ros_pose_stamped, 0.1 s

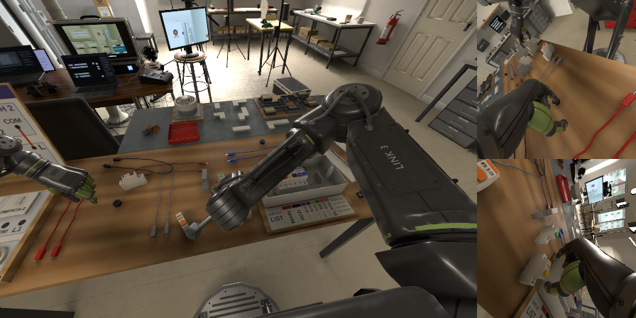R 381 -67 94, 15 -49 -86, 95 30 -1, 37, tips 15 11 124, 15 84 126, 6 43 74, -10 40 66, -22 39 59. L 456 430 76, 0 1 -100, 25 97 1, 28, tips 15 -17 124, 15 -77 125, 6 -44 74, -10 -40 66, -21 -39 60. Camera 102 -10 562, 68 -11 -73, -16 -99 0
right_pose: {position: {x: 0.3809, y: -0.0673, z: 0.0937}, orientation: {x: 0.570, y: 0.777, z: -0.160, w: 0.213}}
right_gripper: {position: 0.0375}
right_thumb: {thumb_x: 0.0152, thumb_y: 0.0111, thumb_z: 0.1244}
right_index: {index_x: 0.0154, index_y: 0.0837, index_z: 0.1259}
right_middle: {middle_x: 0.0065, middle_y: 0.0434, middle_z: 0.0737}
right_ring: {ring_x: -0.0097, ring_y: 0.0402, ring_z: 0.0658}
right_little: {little_x: -0.0215, little_y: 0.0386, little_z: 0.0594}
left_pose: {position: {x: 0.4564, y: 0.4301, z: 0.0756}, orientation: {x: 0.126, y: 0.992, z: 0.003, w: 0.000}}
left_gripper: {position: 0.0284}
left_thumb: {thumb_x: 0.0154, thumb_y: -0.0169, thumb_z: 0.1243}
left_index: {index_x: 0.0154, index_y: -0.0769, index_z: 0.1253}
left_middle: {middle_x: 0.0060, middle_y: -0.0437, middle_z: 0.0744}
left_ring: {ring_x: -0.0097, ring_y: -0.0404, ring_z: 0.0664}
left_little: {little_x: -0.0209, little_y: -0.0388, little_z: 0.0600}

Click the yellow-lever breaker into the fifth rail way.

right_pose: {position: {x: 0.3814, y: -0.0704, z: 0.0687}, orientation: {x: 0.570, y: 0.777, z: -0.159, w: 0.213}}
right_gripper: {position: 0.0331}
right_thumb: {thumb_x: 0.0151, thumb_y: 0.0141, thumb_z: 0.1244}
right_index: {index_x: 0.0154, index_y: 0.0812, index_z: 0.1259}
right_middle: {middle_x: 0.0065, middle_y: 0.0434, middle_z: 0.0738}
right_ring: {ring_x: -0.0098, ring_y: 0.0401, ring_z: 0.0658}
right_little: {little_x: -0.0213, little_y: 0.0387, little_z: 0.0595}
left_pose: {position: {x: 0.4567, y: 0.4298, z: 0.0755}, orientation: {x: 0.126, y: 0.992, z: 0.003, w: 0.000}}
left_gripper: {position: 0.0287}
left_thumb: {thumb_x: 0.0154, thumb_y: -0.0168, thumb_z: 0.1243}
left_index: {index_x: 0.0154, index_y: -0.0771, index_z: 0.1253}
left_middle: {middle_x: 0.0060, middle_y: -0.0437, middle_z: 0.0745}
left_ring: {ring_x: -0.0097, ring_y: -0.0405, ring_z: 0.0664}
left_little: {little_x: -0.0207, little_y: -0.0388, little_z: 0.0600}
